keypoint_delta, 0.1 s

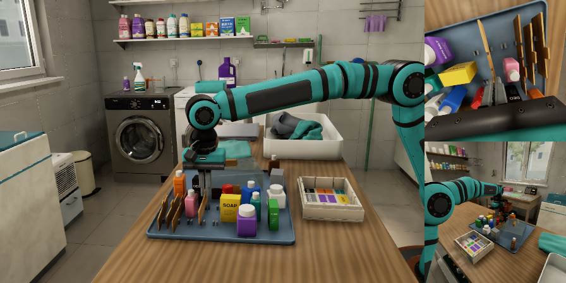R -30 400 847, 0 100 1, -99 0 14, 2. Base. Camera 1293, -1 29 96, 100 3 0

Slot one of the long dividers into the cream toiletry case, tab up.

R508454501494499500503499499 B500500500
